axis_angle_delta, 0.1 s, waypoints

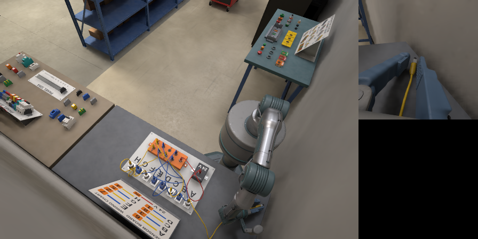R 414 -83 23, 0 93 -36, 100 1 4, 21. Base. Camera 493 -655 1254, -52 18 -84, 25 97 5

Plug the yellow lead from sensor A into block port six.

position: -0.1 0.0 -0.6; rotation: -0.97 0.03 -0.23 0.1
base: 0.0 0.0 0.0
